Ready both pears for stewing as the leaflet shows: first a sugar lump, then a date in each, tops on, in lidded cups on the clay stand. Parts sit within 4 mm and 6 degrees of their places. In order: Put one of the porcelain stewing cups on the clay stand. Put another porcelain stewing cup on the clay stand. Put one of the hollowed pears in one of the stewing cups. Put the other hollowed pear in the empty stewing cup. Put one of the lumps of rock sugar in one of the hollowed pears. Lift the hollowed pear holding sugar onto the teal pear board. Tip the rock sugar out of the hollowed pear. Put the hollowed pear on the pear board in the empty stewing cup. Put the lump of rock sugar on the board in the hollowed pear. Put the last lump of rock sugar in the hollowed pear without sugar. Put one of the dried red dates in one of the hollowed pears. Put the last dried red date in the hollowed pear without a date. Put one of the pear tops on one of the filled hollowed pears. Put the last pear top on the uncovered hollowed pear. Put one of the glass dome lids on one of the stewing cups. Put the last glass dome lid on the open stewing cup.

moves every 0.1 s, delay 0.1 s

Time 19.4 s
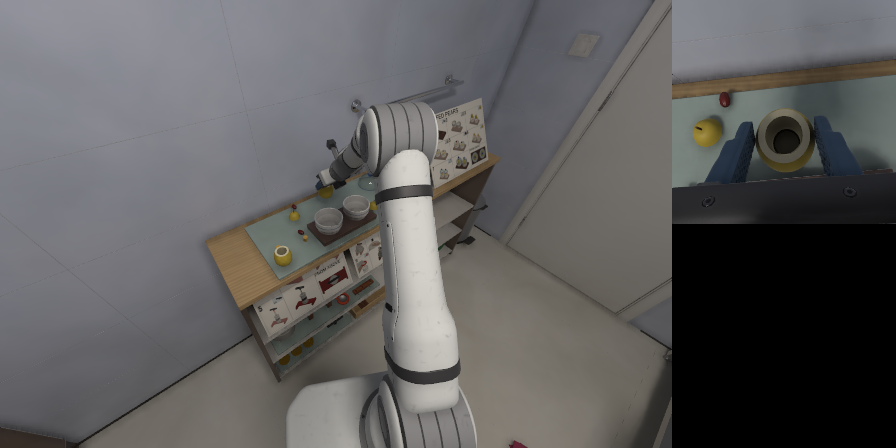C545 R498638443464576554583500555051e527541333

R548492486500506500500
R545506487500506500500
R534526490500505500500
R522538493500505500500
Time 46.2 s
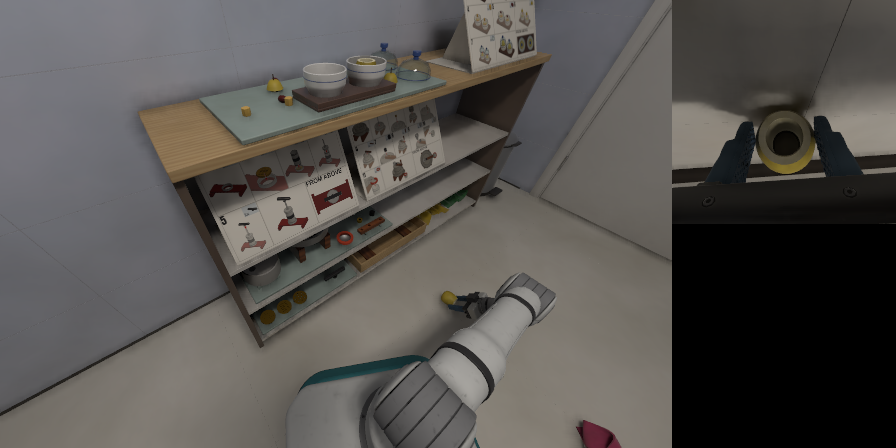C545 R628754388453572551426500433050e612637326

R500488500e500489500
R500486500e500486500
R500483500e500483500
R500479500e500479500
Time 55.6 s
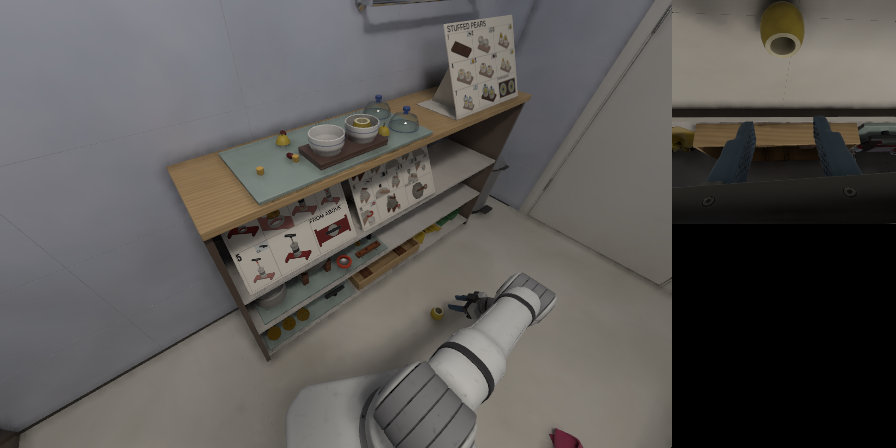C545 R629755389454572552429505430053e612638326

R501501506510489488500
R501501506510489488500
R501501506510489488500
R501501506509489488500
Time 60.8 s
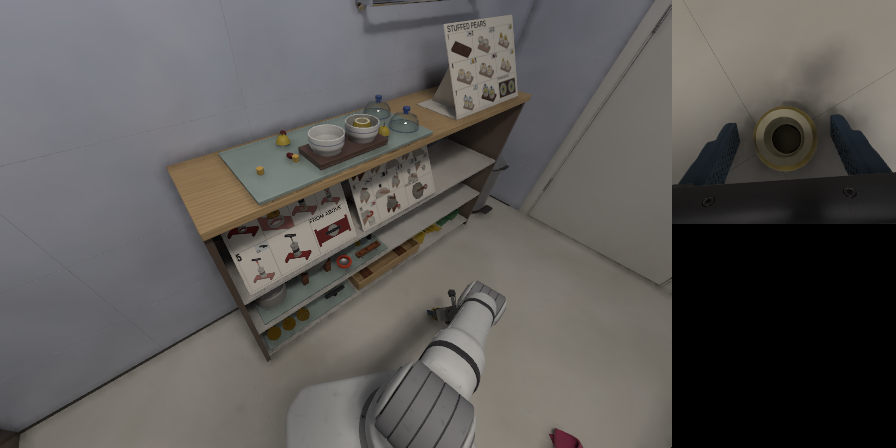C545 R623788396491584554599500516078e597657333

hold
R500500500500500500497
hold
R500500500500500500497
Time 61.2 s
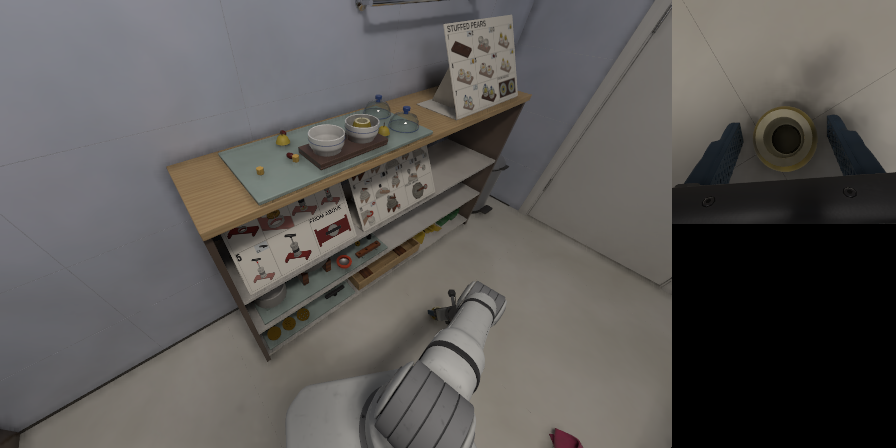C545 R623788396491584554599500516072e597658333

hold
R500500500500500500497
hold
R500499500500500500497
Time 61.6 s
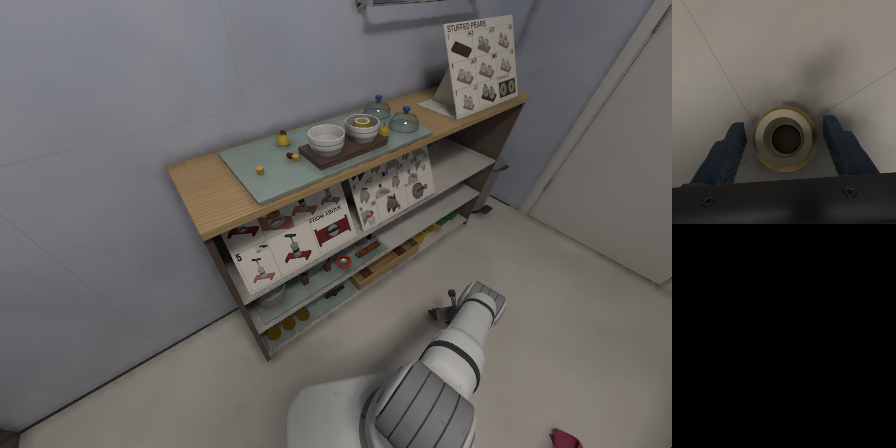C545 R623788396491584554599500515066e597658333

hold
R500500500500500500497
hold
R500500500500500500497
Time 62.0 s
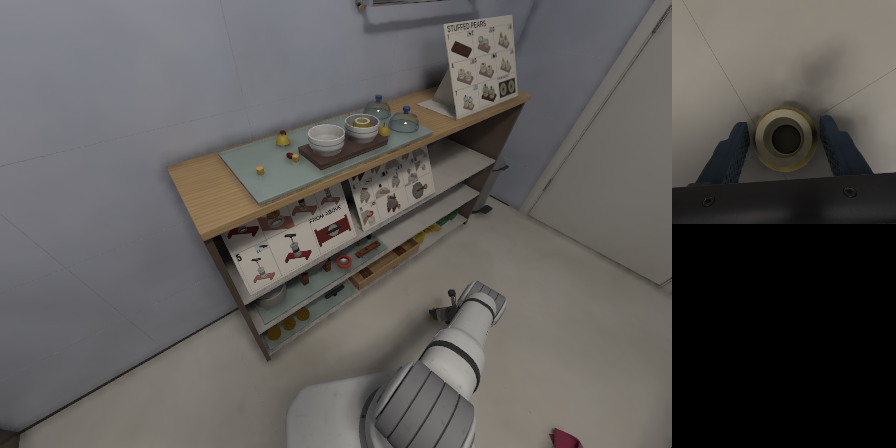C545 R623788396491584554599500515060e597658333

hold
R500500500500500500497
hold
R500500500500500500497
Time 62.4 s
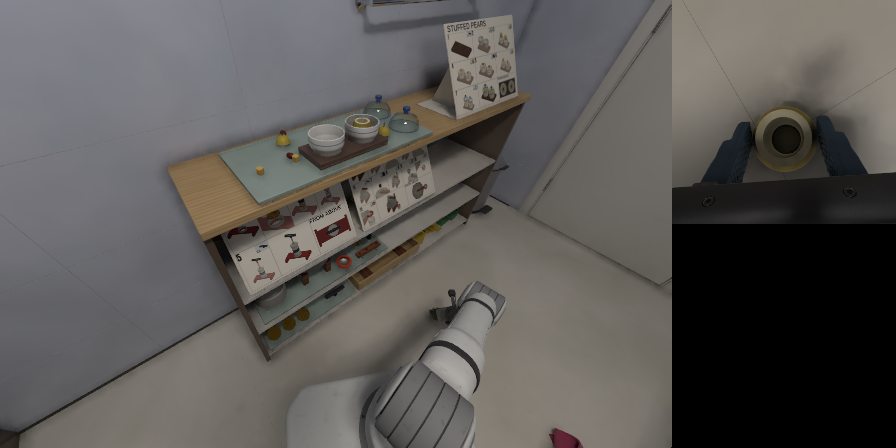C545 R623788396491584554599500515054e597658333

hold
hold
R500500500500500500497
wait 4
R500500500500500499497
hold
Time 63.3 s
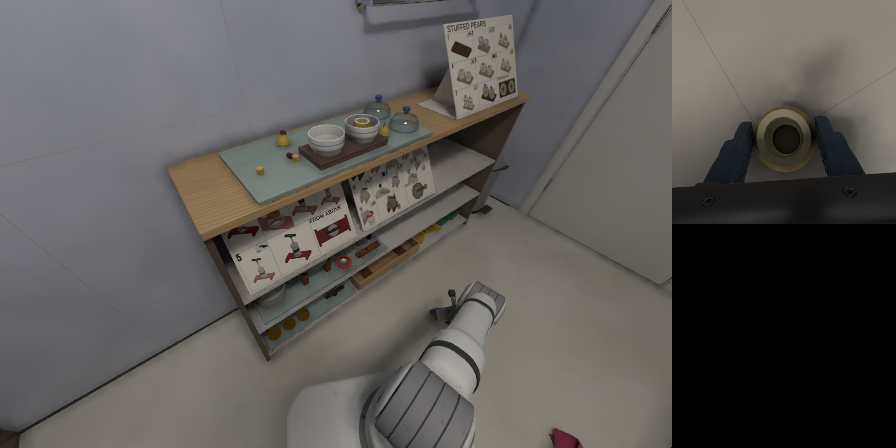C545 R623788396492584554599500516052e597658333

R500501500500500500500
hold
hold
R500500500
R500498500
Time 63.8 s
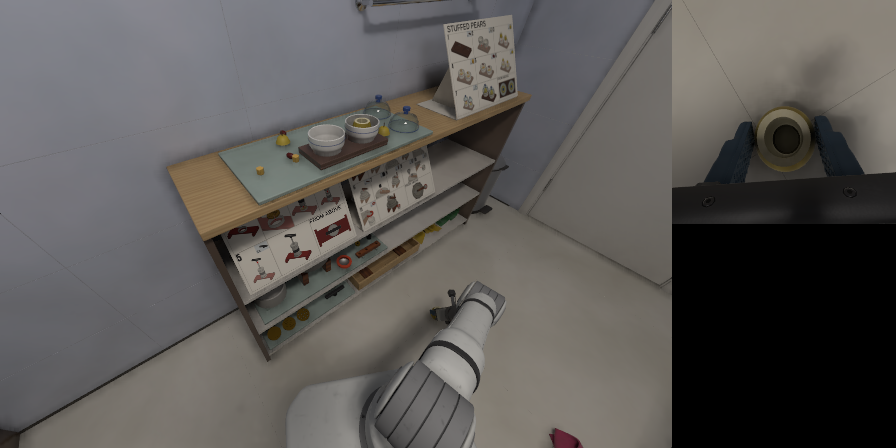C545 R623788396491584554599500516052e597658333

R500494500e500494501
R501489501e500490500
R501484501e500485500
R500481500e500481500
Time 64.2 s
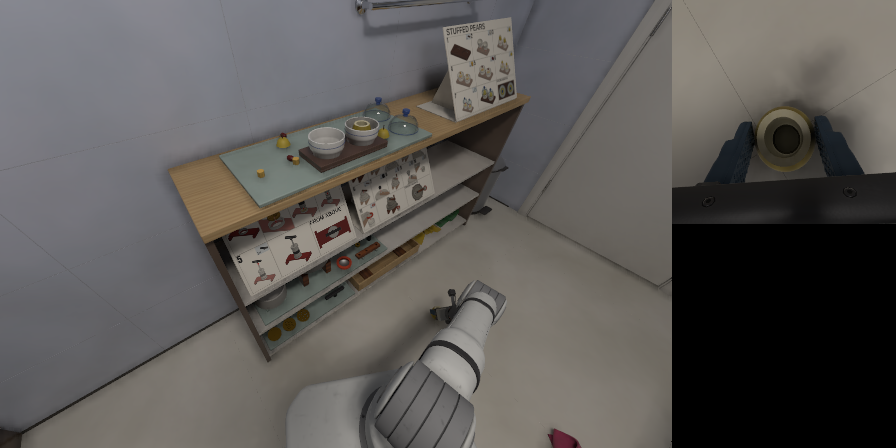C545 R623788396491584554599500516052e597658333

R500477500e501476501
R500475500e502474502
R500476500e501475501
R500477500e500477500
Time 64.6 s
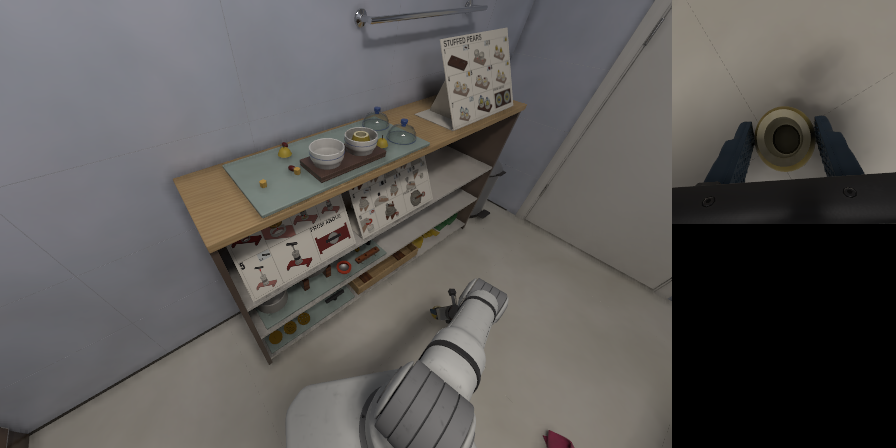C545 R623786396492584554599500515052e597657334

R500478500e500477500
R500479500e500479500
R500480500e500480500
R500480500e500481500
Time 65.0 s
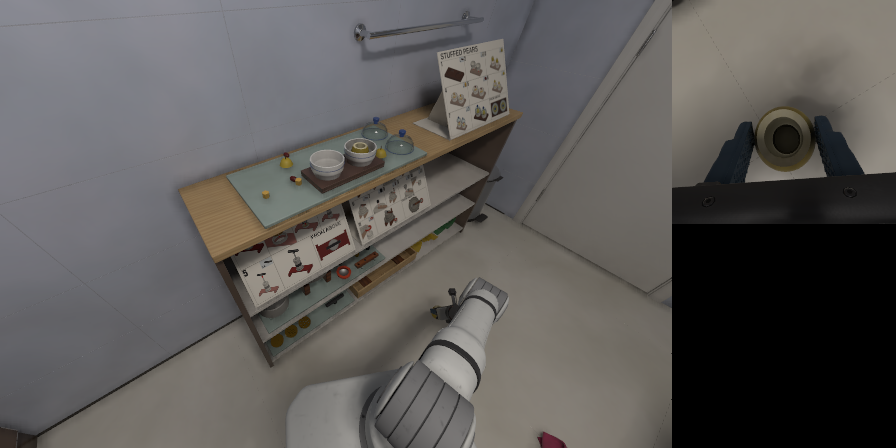C545 R623786396492584554599500516052e598655334

R500479500e500479500
R500479500e500480500
R500480500e500481499
R500479499e500480500
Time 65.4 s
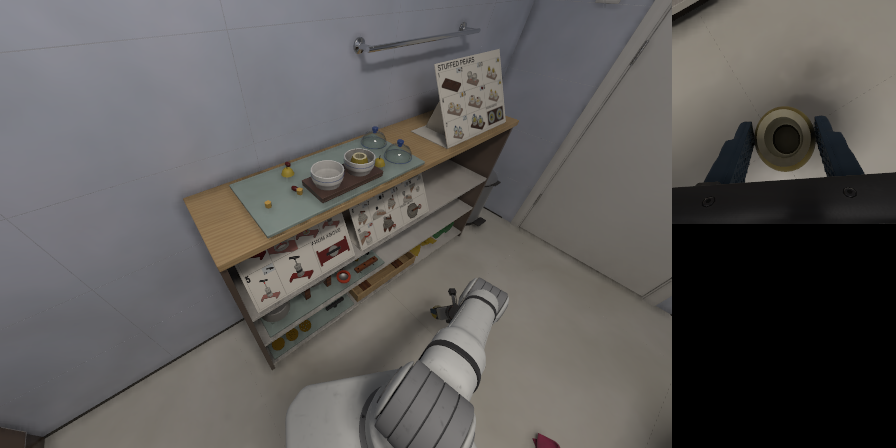C545 R623786396492584554599500516052e598656334

R500478499e500477500
R500479500e500479500
R500480500e500481500
R500479500e500479500
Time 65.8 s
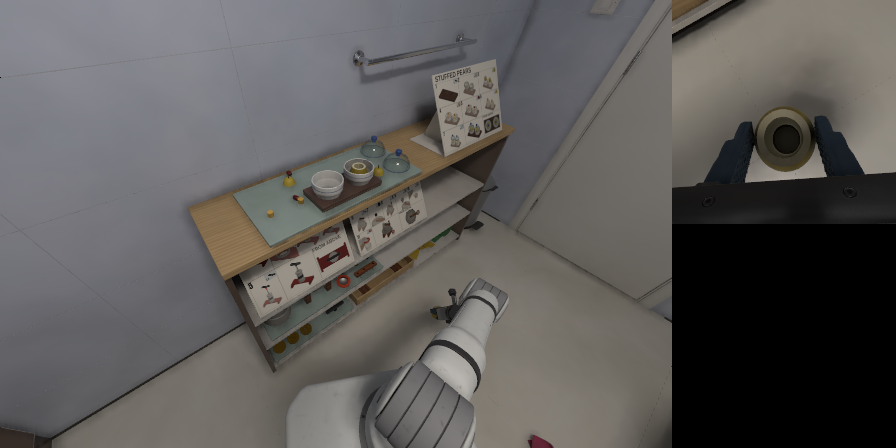C545 R623786396492584554599500516052e598656334

R500478500e500478500
R500478500e500478500
R500479500e500479500
R500479500e500480500
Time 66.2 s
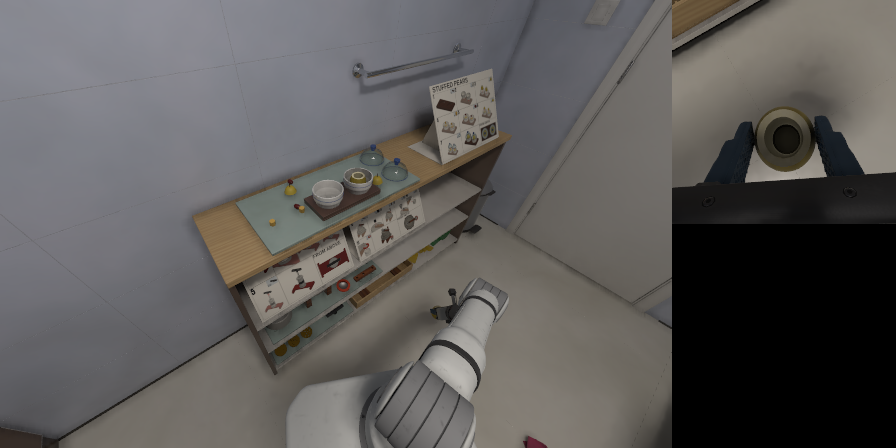C545 R623786396492584554599500516052e598655334

R500479500e500479500
R500480500e500480500
R500481500e500481500
R500480500e500480500
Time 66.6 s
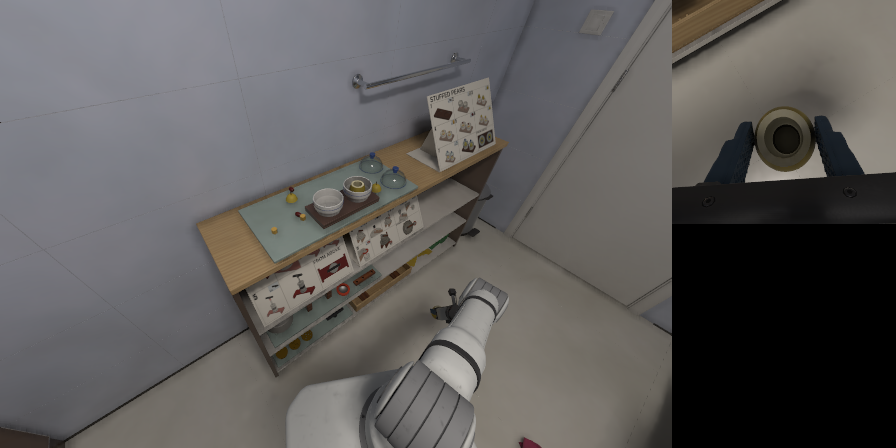C545 R623786396492584554599500516052e598655334

R500479500e500480500
R500480500e499481499
R500483500e498485498
R500487500e498489498
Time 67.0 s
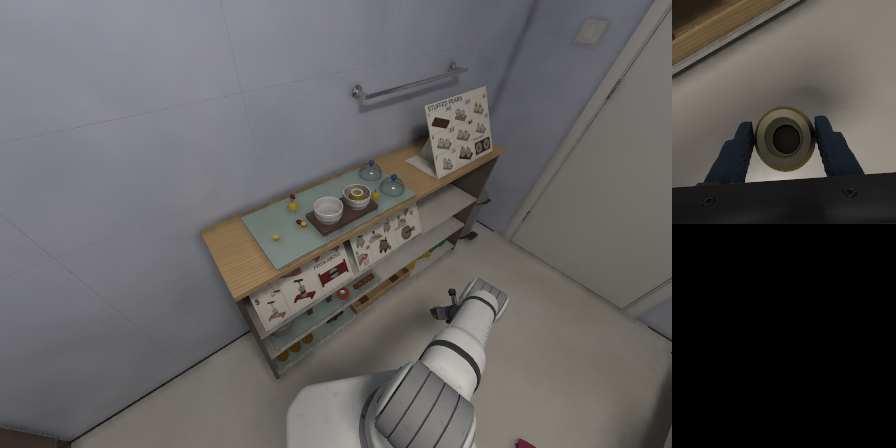C545 R623787396492584554599500516052e597657334

R500491500e499492499
hold
hold
hold
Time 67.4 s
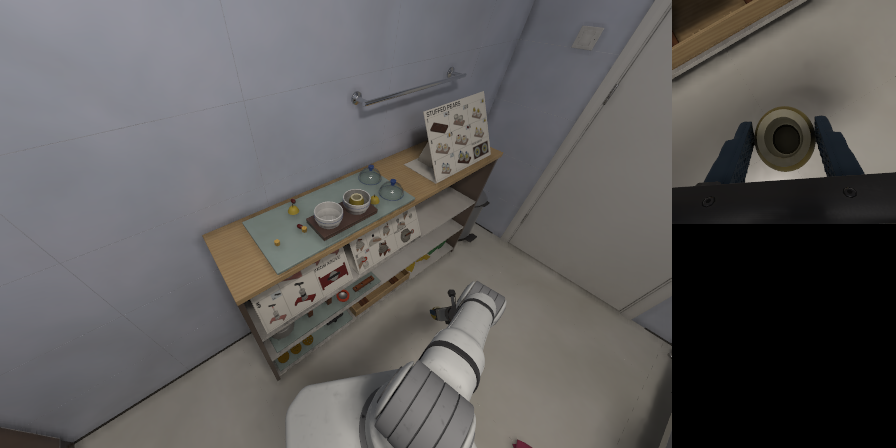C545 R623788396492584554599500516052e597658333

hold
hold
R496490499500499500500
R491480499500498500500
R486467499500496500500
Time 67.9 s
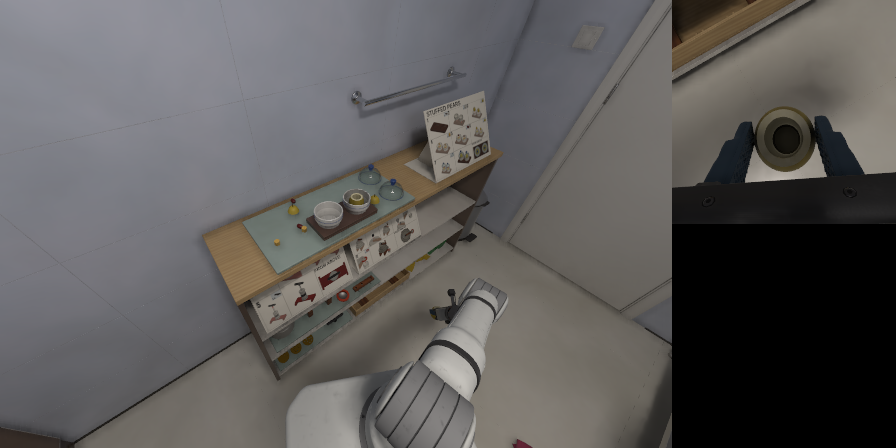C545 R621784396491584554599500517052e598652335

R482459497500495500500
R479452497500495500500
R477449496500495500500
R477447497500495501500
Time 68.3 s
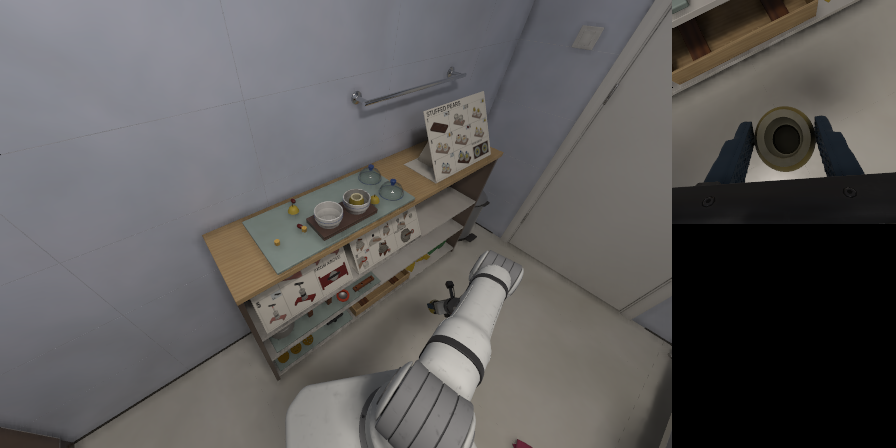C545 R614768395488584553597499523052e600634340

R477448497500495501500
R477448496500496500500
R476448496500496500500
R476448497500495501500
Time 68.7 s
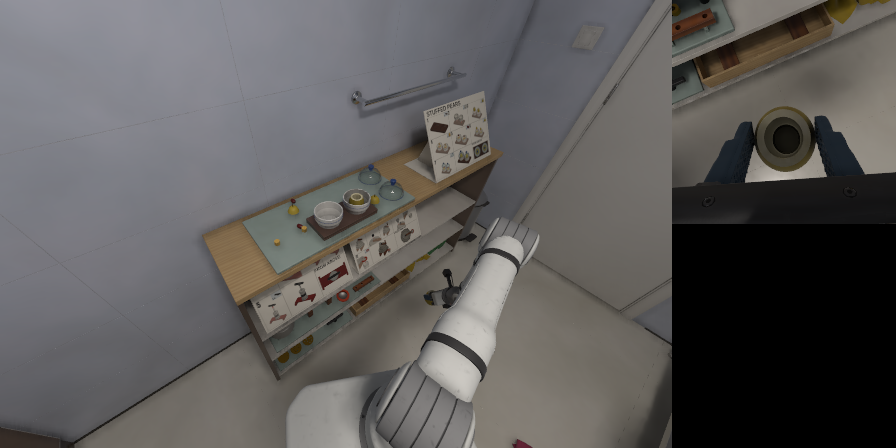C545 R603742393485584552596499529052e596604344

R477448497500495501500
R477448496500496501500
R476448496500496500500
R477448497500495500500
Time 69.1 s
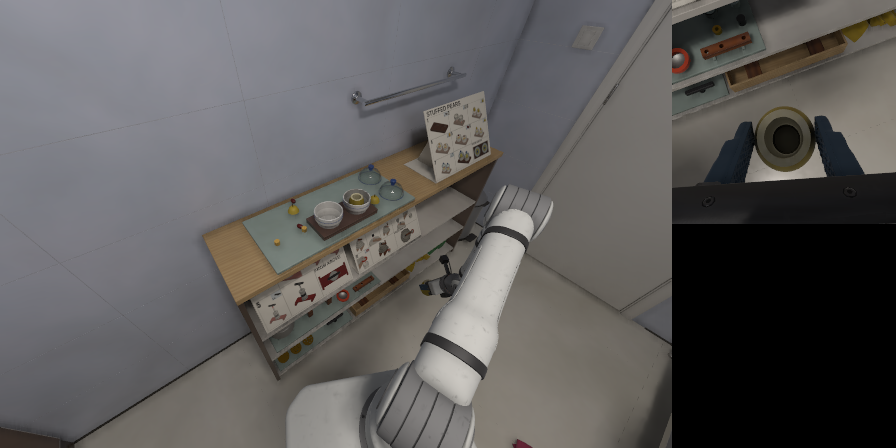C545 R594723391481584552594500534052e591587343

R477448497499495501500
R477448497499496501500
R477448496500496500500
R477448497500496500500
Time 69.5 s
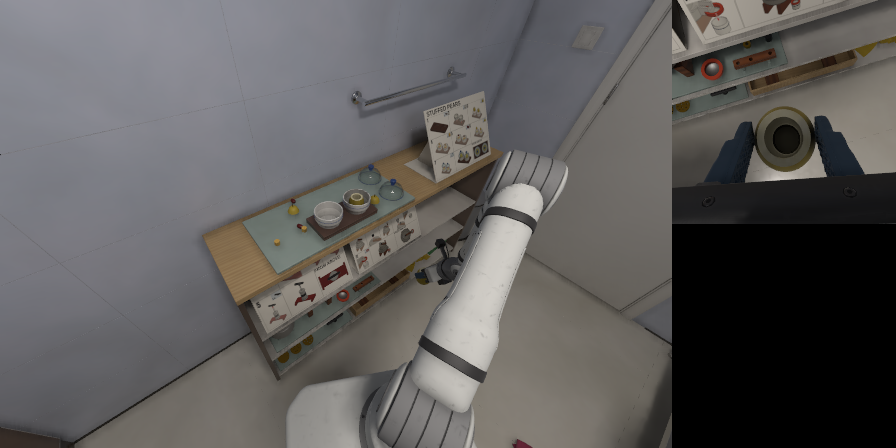C545 R582698390478584550591500541052e579561337

R477448497500496501500
R476449498500496501500
R475449498500496500500
R474449499500496500500
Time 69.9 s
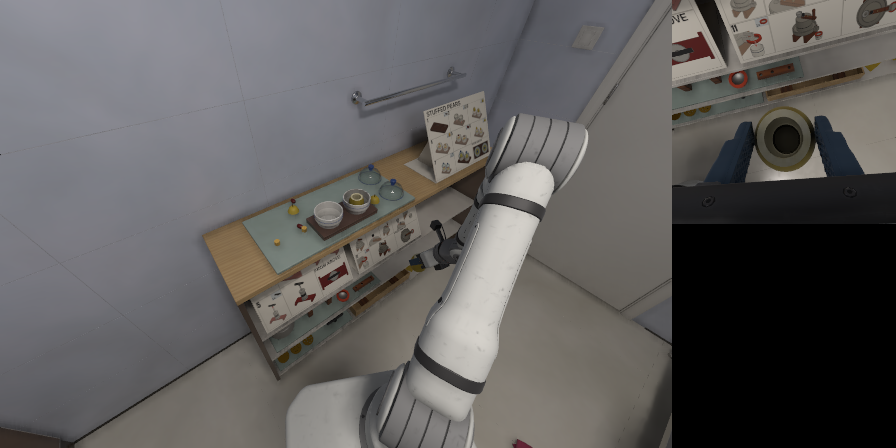C545 R572676388475584548589500546052e567543326

R473450499500496500500
R472451500500496501500
R470452502500496501500
R469454504500497500500
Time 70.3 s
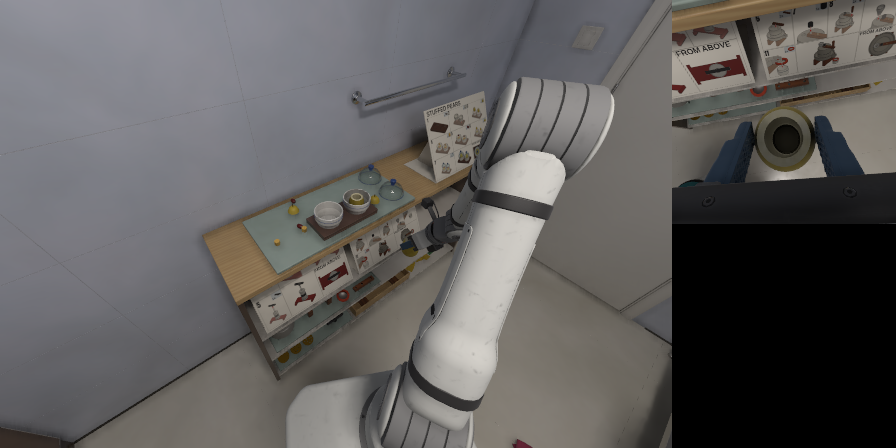C545 R561657388473584547586500550052e557532316

R467455505500497500500
R464457507500496500500
R462459509500496501500
R459463512500497501500
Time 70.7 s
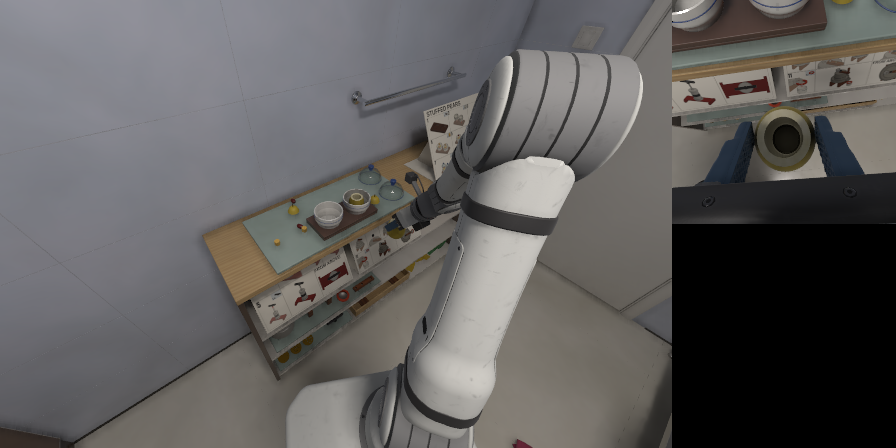C545 R544636392470584545583500555052e543523301

R457468515500497500500
R455475519500497500500
R453482523500498501500
R452490526
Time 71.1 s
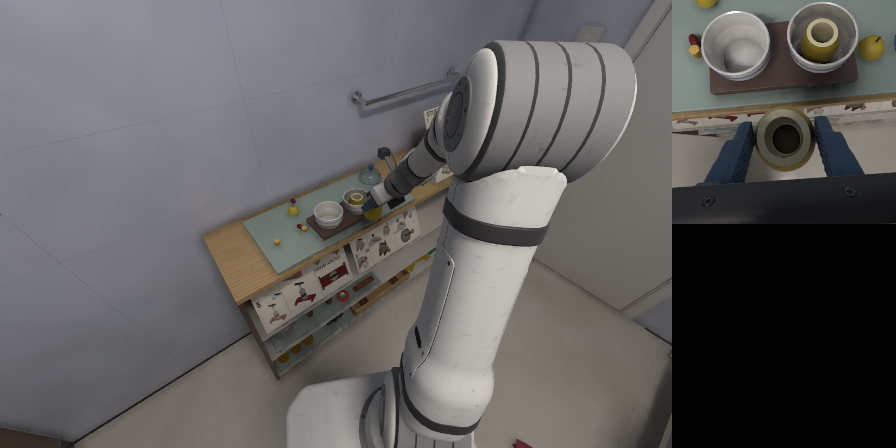C545 R528626398469584544581500558052e538521299

R452497528
R452502529
R454507528
R462517524
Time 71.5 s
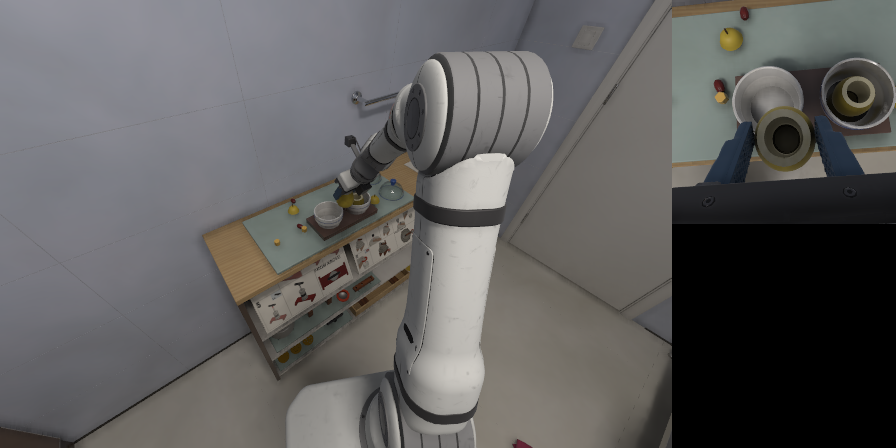C545 R504625412468584544581500559052e529525309

R472527518
R485536510
R495540504
R500533500
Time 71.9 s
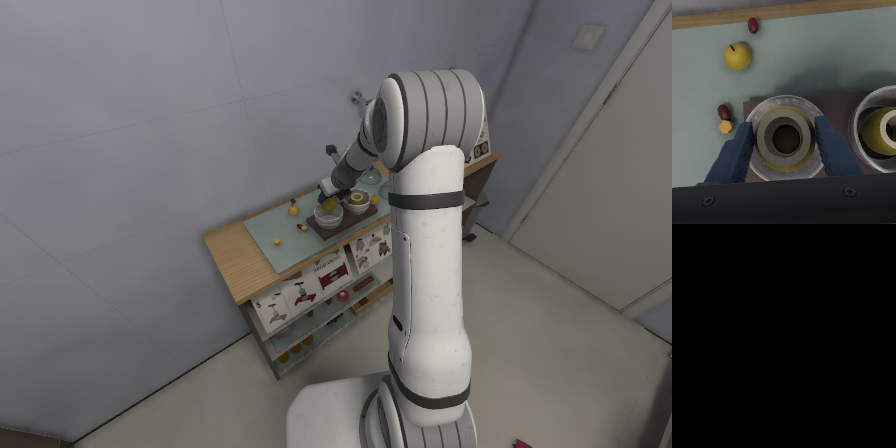C545 R496640418468584544581500559052e525532321

R501522499
R501511499
hold
hold
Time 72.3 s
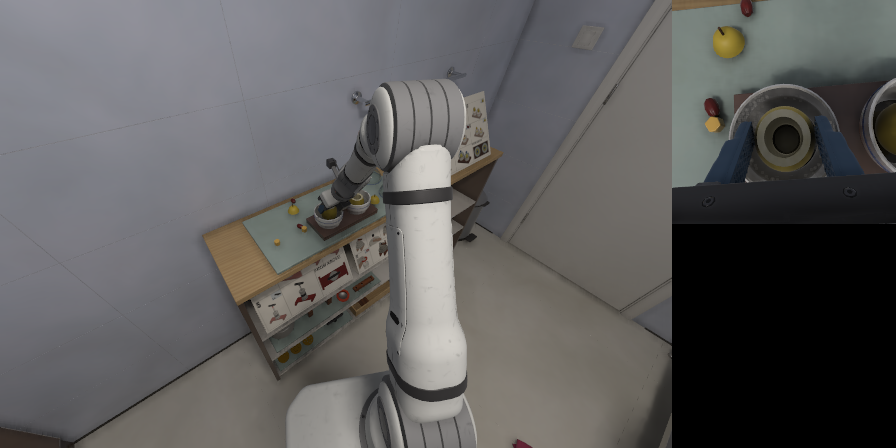C545 R497646417468584544581500559052e525534324

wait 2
R499505500
R499510500
R499512500499500500500
R500510500499500500509
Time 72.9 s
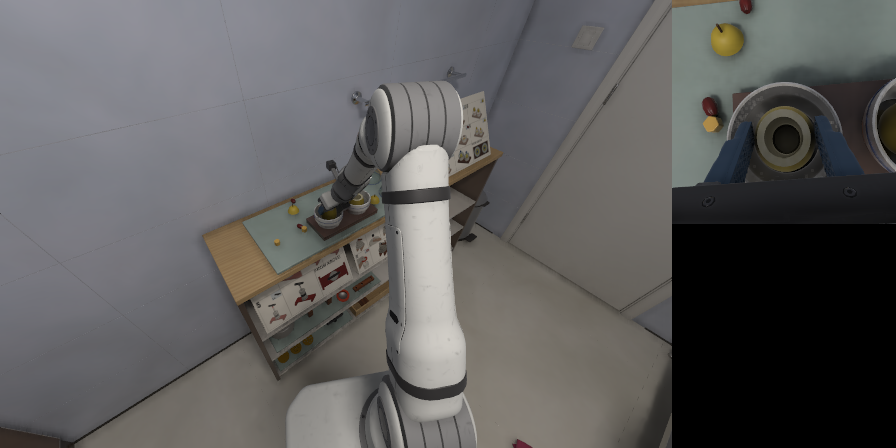C545 R496649417468584544581500558052e524536326

hold
hold
hold
hold
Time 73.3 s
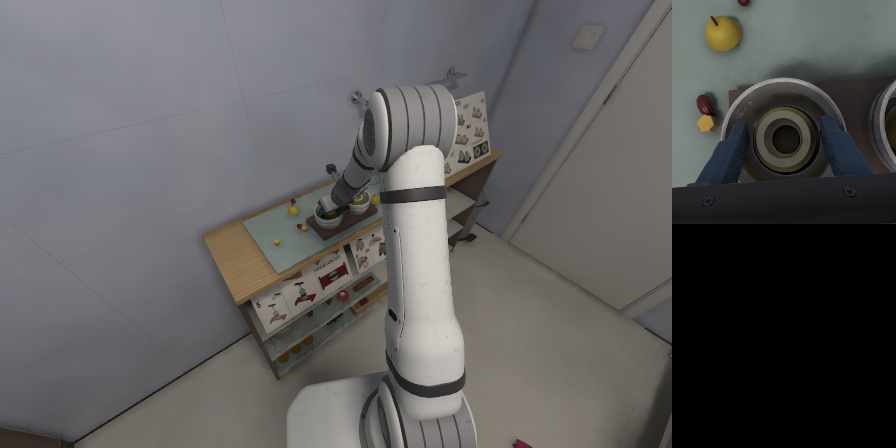C545 R496651418468584543581501559061e524536327

hold
R500488500
R499475499501499500474
R494465495501494501500
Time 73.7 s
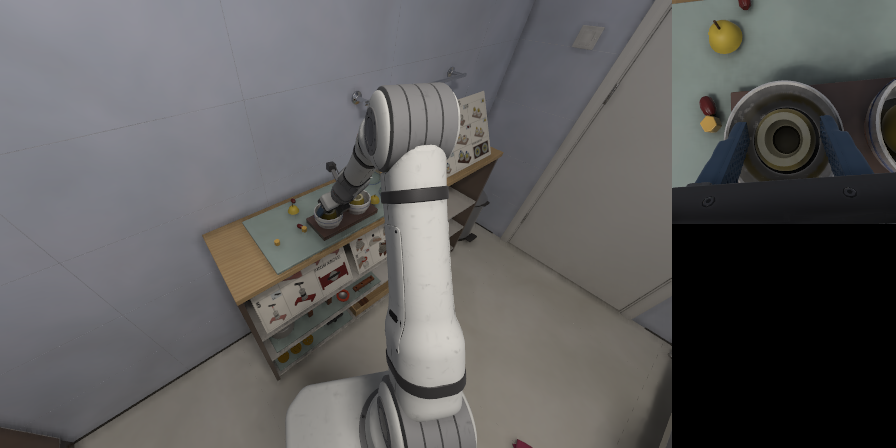C545 R496646417468584544581500559058e525534324

R487465491501488501500
R481478488501484501500
R476494485501482501500
R476504485501481502500
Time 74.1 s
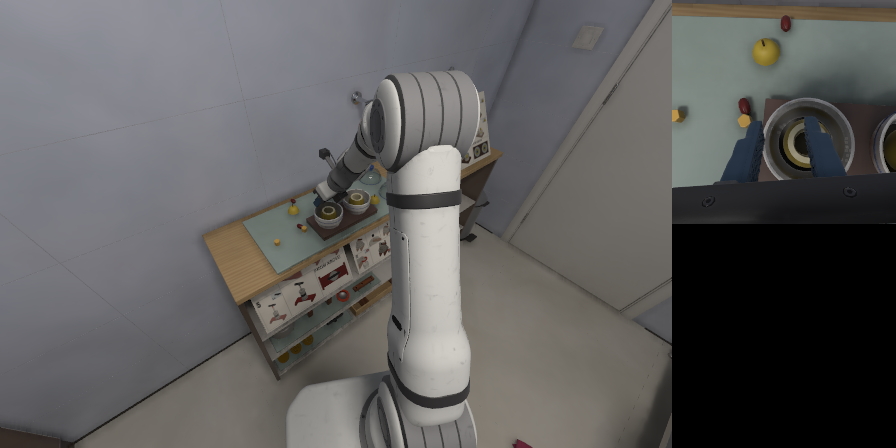C545 R488636413458583537566500575035e525531319

R479508485501481502500
R481510485501481502500
R481511486501480502500
R481511487501480502500
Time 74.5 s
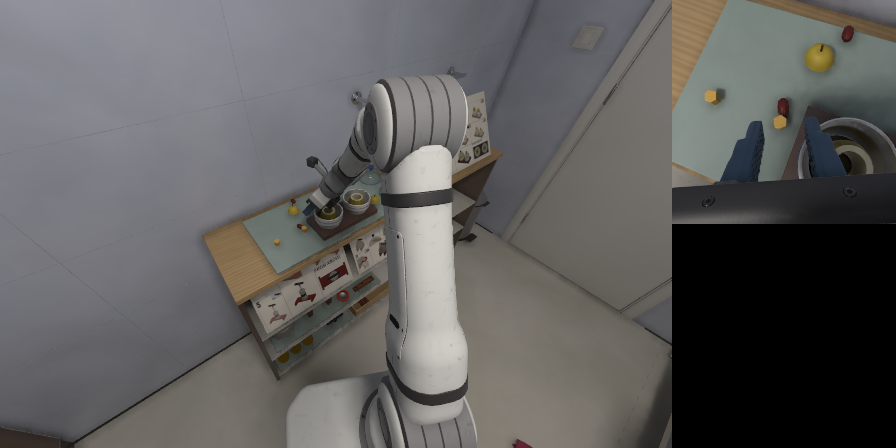C545 R480640406447581524542500591035e523533322

R482512487501481502500
R482513485500481502500
R481513485500481502500
R480514484500481502500
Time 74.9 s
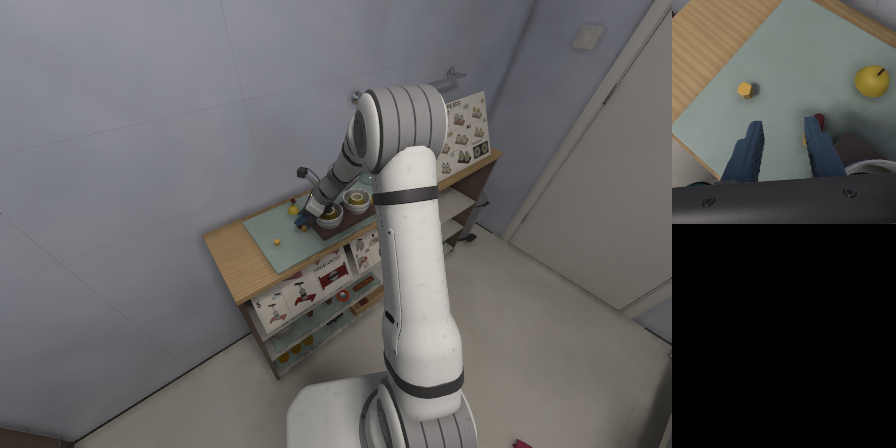C545 R472645401441580510517500598035e521536326

R479514483500482502500
R481513485500486502500
R485511489500491501500
R492506493500495501500
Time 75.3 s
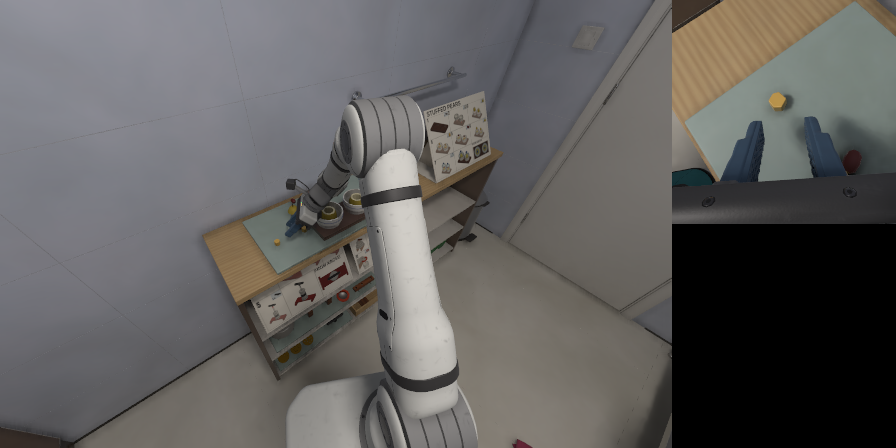C545 R464651395438578496494500600035e517541331

hold
hold
hold
R493504500500499500500
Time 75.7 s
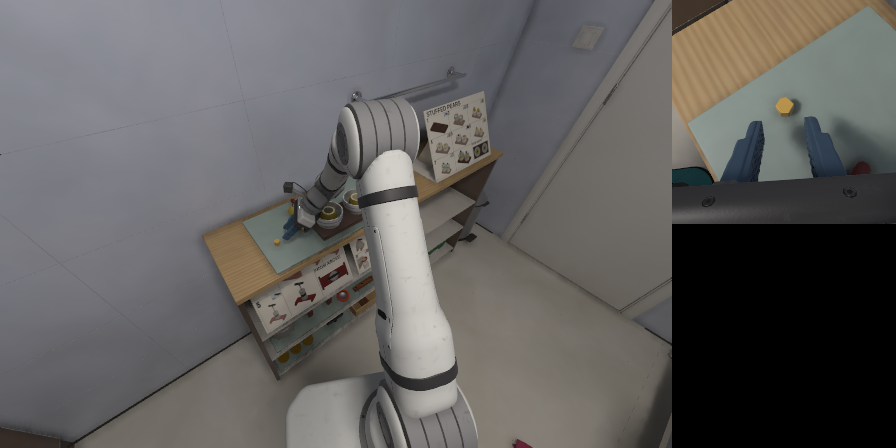C545 R463652394437578494491500600035e516542332

R486509499500498500500
R481514499500497500500
R481515498
R486514498500499500500
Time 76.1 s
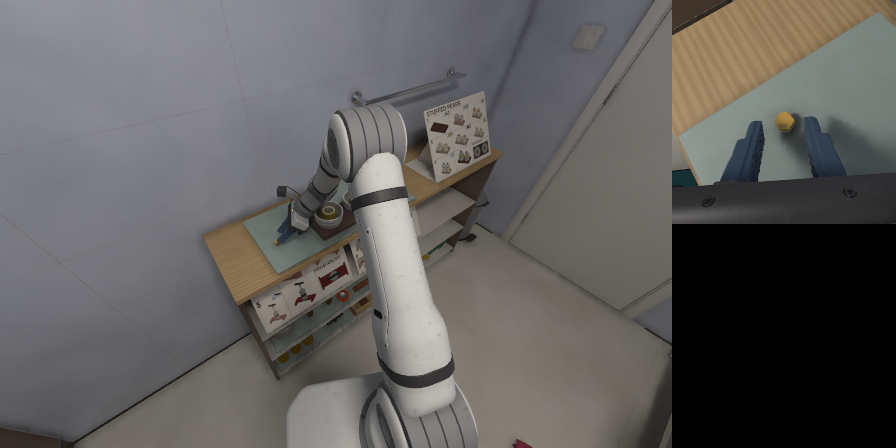C545 R456657393438578492488500599035e511546335

R491510498
R496505499
R499501500
R500500500
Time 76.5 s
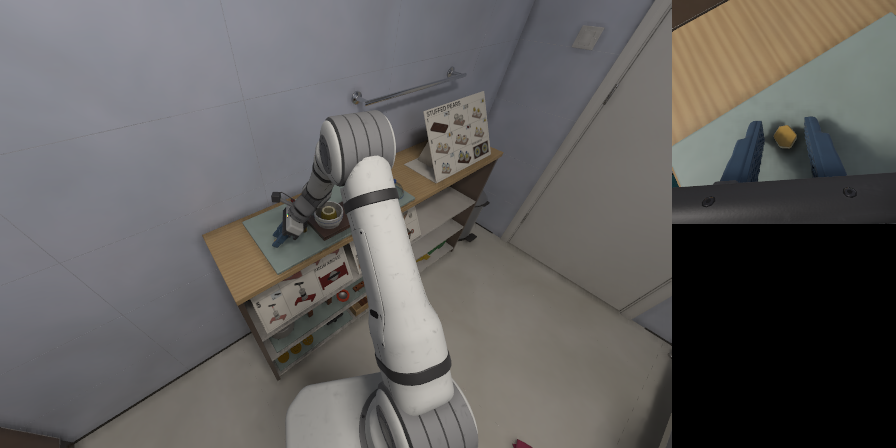C545 R453660393438578492487500599035e510548337

R500500500500500500483
hold
hold
hold
hold
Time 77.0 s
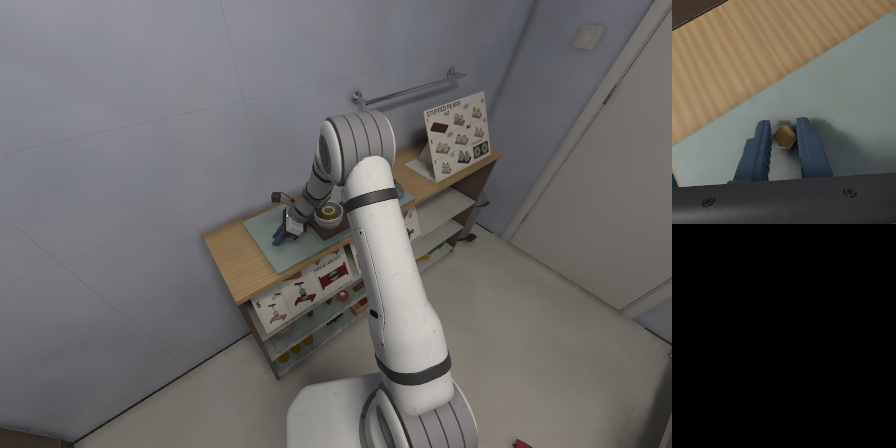C545 R453660393438578492487500599020e510548337

hold
R500500500500500500497
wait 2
R501488500
R503476502500501500500
R510465507500507500500
R519461513500513500500
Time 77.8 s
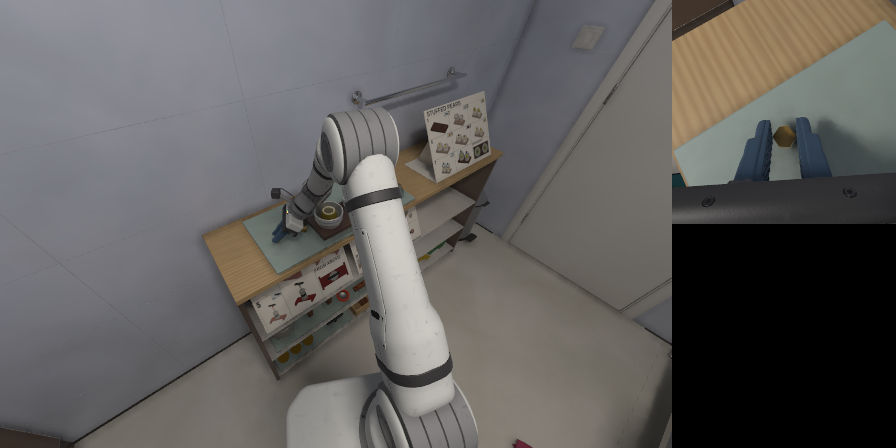C545 R454654394438578493489500599020e512543332

R527466519500516500500
R532476522500517500500
R533486523500518500500
R533490522500518500500
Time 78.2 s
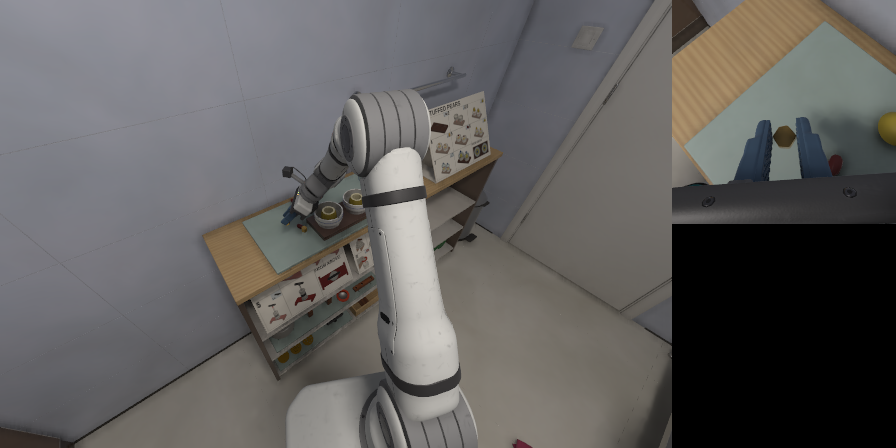C545 R466641402438578508514500599020e520537326

R532493521500518499500
R531496521500518499500
R531498520500518500500
R531499520500519500500
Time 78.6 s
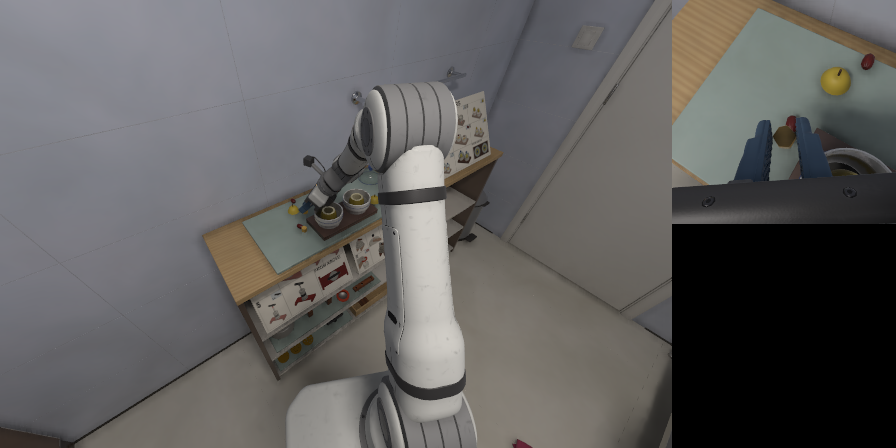C545 R480638411442578525540500592020e525535325

R531500520500519500500
R532500520501518499500
R533500520501518499500
R533500521500518500500
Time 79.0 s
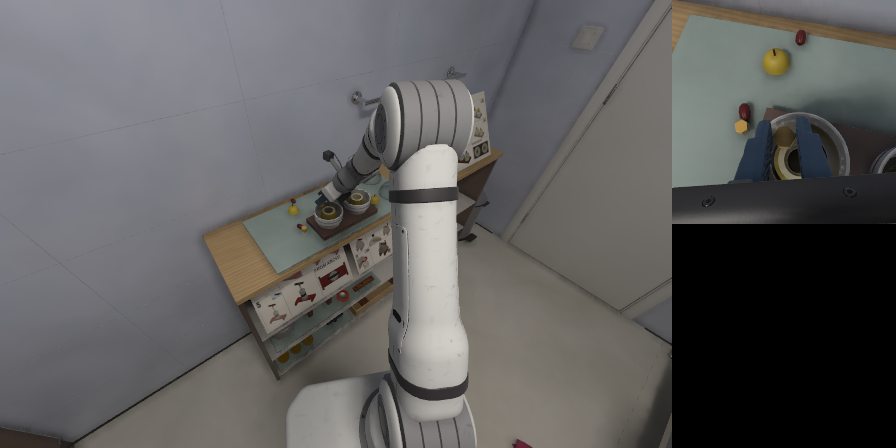C545 R494638419451578540563500577020e529534324

R535501522500518500500
R538501523500518499500
R540501524500518499500
R540503524500516500500
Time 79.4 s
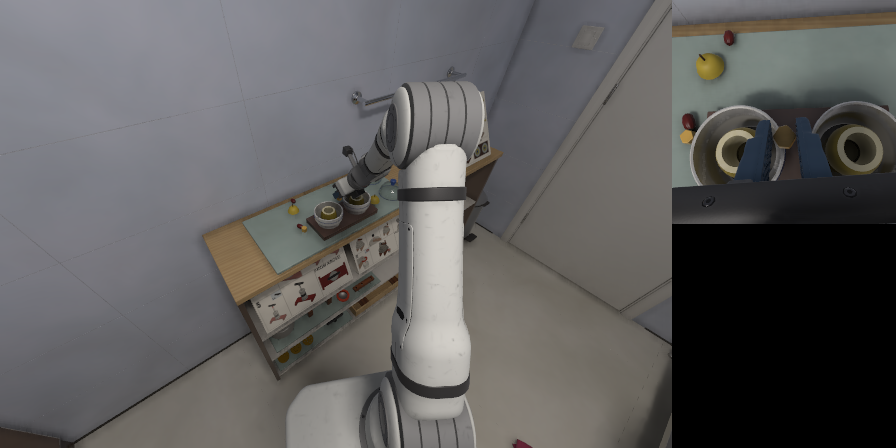C545 R508639428462578550580500560020e531535326

R531509518500512500500
R519511511501508500500
R508507505
R503503501500501499500
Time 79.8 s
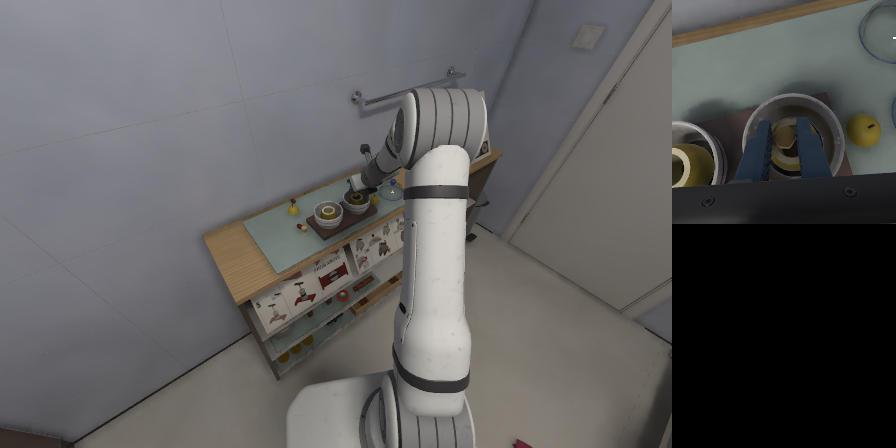C545 R521642435472578556590501544020e535538330

hold
hold
hold
hold
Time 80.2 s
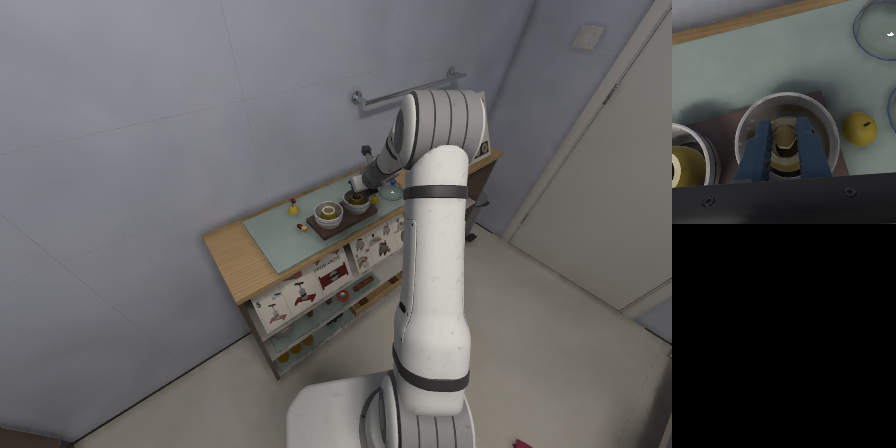C545 R522642436473578556590500544020e535539331

hold
R500499499
hold
R500499500
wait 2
R500501500499500500496
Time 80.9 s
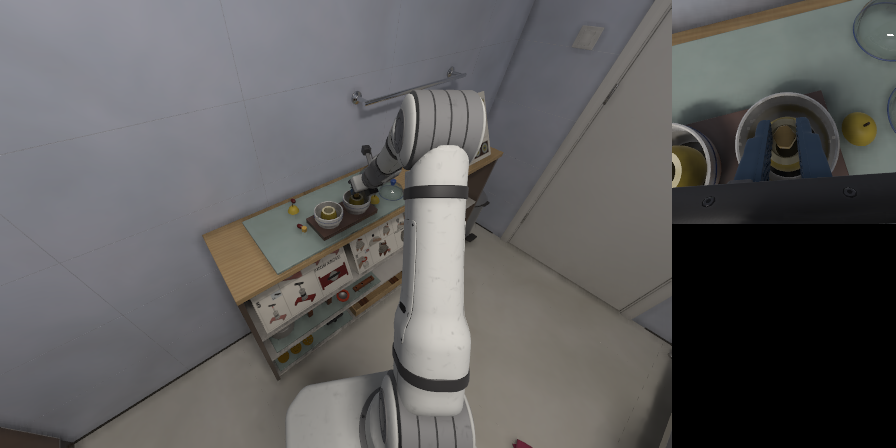C545 R522642436473578556590500544020e535539330

R500502501498500499509
R500503501497500498500
R500503500498500498500
R500504499499500499500
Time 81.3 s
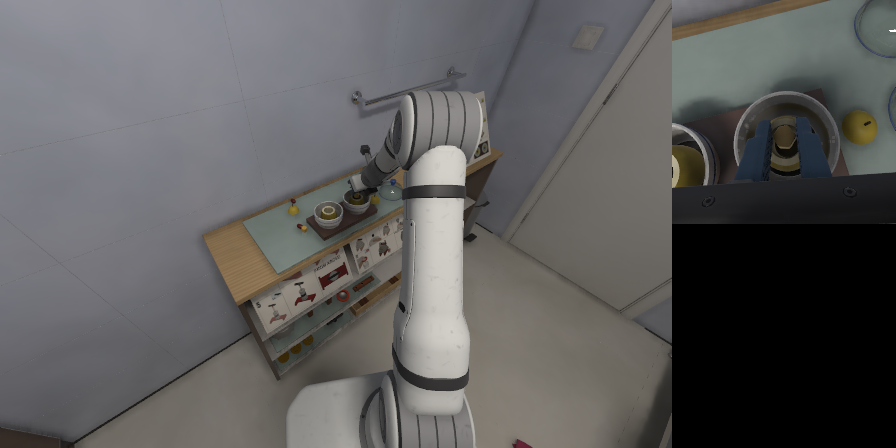C545 R522643436474580554590499544021e535540331

R500506499499500499510
R500505500499500500503
R499502500500500500505
R500499500500500500500
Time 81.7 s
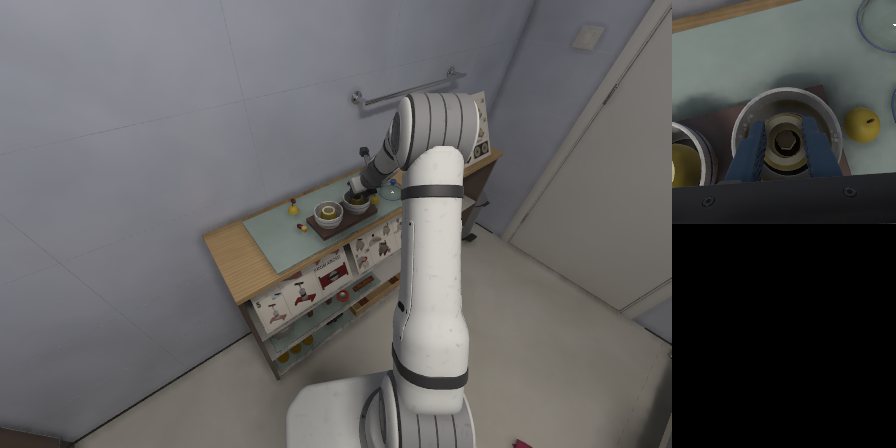C545 R522645436475581553590500544031e534540332

R500499500
hold
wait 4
R500500500500500500526
hold
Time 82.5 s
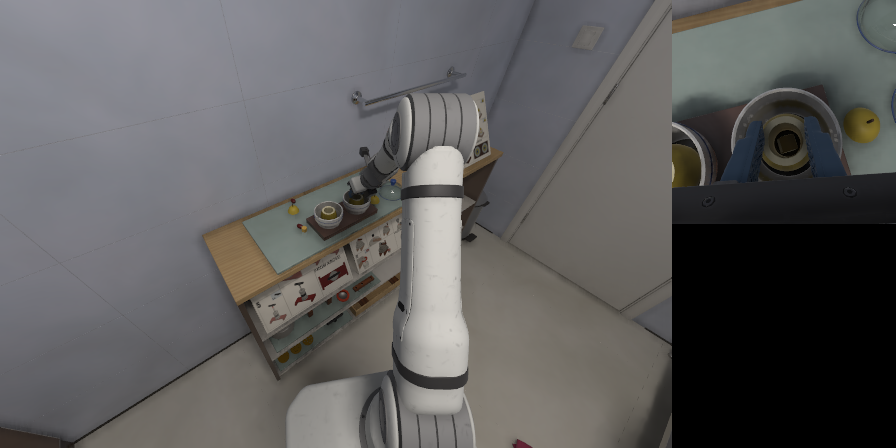C545 R522645436475581553590499544034e534540332

hold
hold
hold
hold
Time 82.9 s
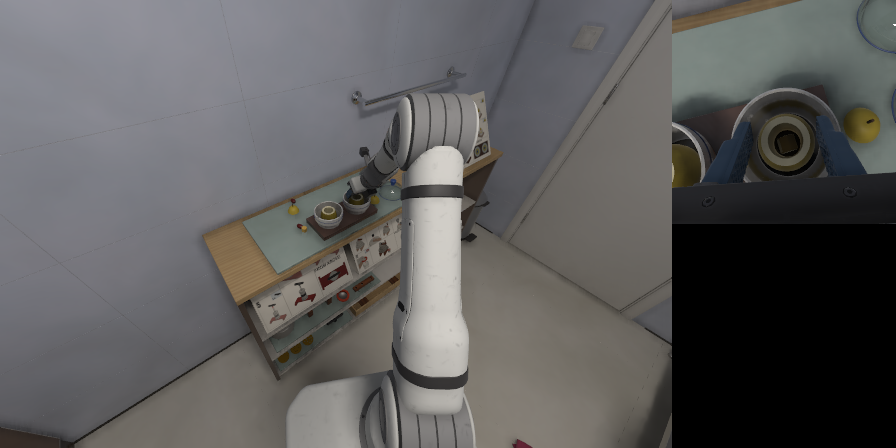C545 R522645436475581553590499544060e534540333

R500503499
R500509499
R500513500500500501500
R500513500
